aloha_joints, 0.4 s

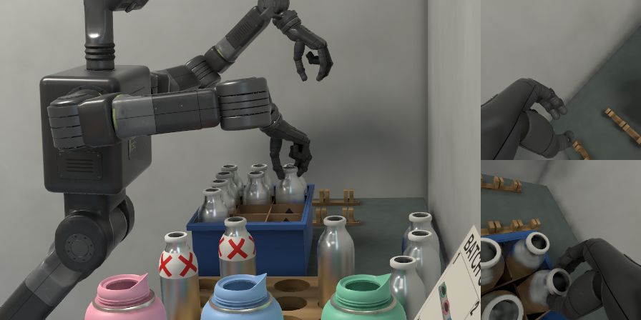R joints 98 5 -95 104 -121 66 -110, 404 153 959, 0 4 -100, 79 61 2, 30, tips 15 23 124, 24 68 125, 6 67 125, -10 43 56, -22 42 51. L joints 86 75 -43 94 89 -93 3, 450 441 1153, 0 0 -100, -96 26 0, 26, tips 15 -27 124, 21 -68 126, 4 -67 125, -9 -33 67, -20 -33 62. Torso joints 273. Base. Camera 550 -1673 1384, -14 97 -21, 99 13 -5
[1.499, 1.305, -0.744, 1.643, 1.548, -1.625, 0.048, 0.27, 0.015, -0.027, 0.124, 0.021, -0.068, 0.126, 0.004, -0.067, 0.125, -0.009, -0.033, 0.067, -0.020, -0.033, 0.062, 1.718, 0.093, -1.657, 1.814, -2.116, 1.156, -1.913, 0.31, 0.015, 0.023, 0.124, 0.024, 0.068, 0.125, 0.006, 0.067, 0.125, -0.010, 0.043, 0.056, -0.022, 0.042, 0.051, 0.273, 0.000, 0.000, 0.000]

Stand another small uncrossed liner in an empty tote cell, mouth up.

[1.498, 1.306, -0.744, 1.643, 1.549, -1.624, 0.048, 0.26, 0.016, -0.028, 0.124, 0.021, -0.068, 0.126, 0.004, -0.066, 0.124, -0.010, -0.033, 0.068, -0.020, -0.034, 0.063, 1.704, 0.093, -1.670, 1.813, -2.137, 1.148, -1.906, 0.15, 0.016, 0.037, 0.121, 0.023, 0.059, 0.123, 0.006, 0.060, 0.122, -0.010, 0.044, 0.056, -0.021, 0.041, 0.051, 0.273, 0.000, 0.000, 0.000]
